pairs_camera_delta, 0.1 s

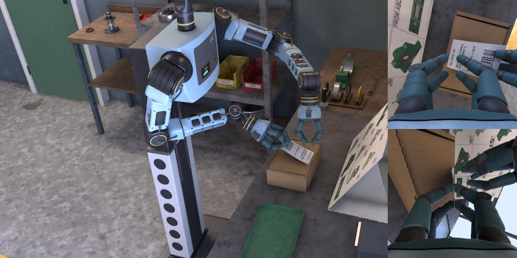R 338 56 1727, 84 52 -14, 29 -66 -69, 0, tips 18 -4 130, 19 8 130, -19 9 129, -19 -2 129. L 424 43 1703, 5 98 17, -96 0 27, 14, tips 18 15 131, 19 -15 131, -19 -15 131, -19 15 131. Base. Camera 1160, -13 -82 -55

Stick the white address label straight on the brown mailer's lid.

R: position x=-2 y=+8 z=+8 rotation rx=+1.4 ry=-1.5 rz=+1.9 thumb thumb_x=+0 thumb_y=+10 thumb_z=-5 index index_x=+0 index_y=-17 index_z=-9 middle middle_x=+0 middle_y=-14 middle_z=-7 ring ring_x=+0 ring_y=+14 ring_z=-9 | L: position x=-11 y=+26 z=-13 rotation rx=-0.1 ry=+0.0 rz=-0.1 thumb thumb_x=+0 thumb_y=+0 thumb_z=+0 index index_x=+0 index_y=+1 index_z=+0 middle middle_x=+0 middle_y=+0 middle_z=+0 ring ring_x=+0 ring_y=+1 ring_z=+0 | base forward=+0 left=+0 turn_left=+0.0
